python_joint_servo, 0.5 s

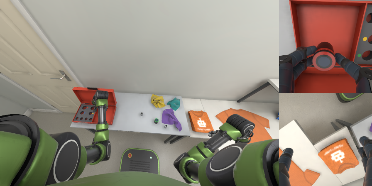R joints 50 -1 126 -36 -103 -131, 266 -539 195, 0 0 -100, 42 91 0, 126, tips 0 -75 146, 12 74 147, -12 74 147. L joints 13 2 107 -38 -96 -114, 462 375 109, 0 -1 -100, 5 100 -1, 32, tips 0 24 145, 12 -25 146, -12 -25 147. Torso joints 685. Base. Camera 106 6 881, 59 5 -81, 8 -100 0
right.servo_j([0.873, -0.017, 2.206, -0.636, -1.796, -2.279])
right.gripper.move(0.126)
right.move_thumb(0.000, -0.075, 0.146)
right.move_index(0.012, 0.074, 0.147)
right.move_middle(-0.012, 0.074, 0.147)
left.servo_j([0.224, 0.040, 1.876, -0.663, -1.671, -1.997])
left.gripper.move(0.032)
left.move_thumb(0.000, 0.024, 0.145)
left.move_index(0.012, -0.025, 0.146)
left.move_middle(-0.012, -0.025, 0.147)
torso.move(0.685)
base.move(0.000, 0.000, 0.000)

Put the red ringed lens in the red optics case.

left.servo_j([0.469, 0.153, 1.742, -0.610, -1.540, -2.127])
left.gripper.move(0.017)
left.move_thumb(0.000, 0.007, 0.139)
left.move_index(0.012, -0.009, 0.142)
left.move_middle(-0.012, -0.010, 0.142)
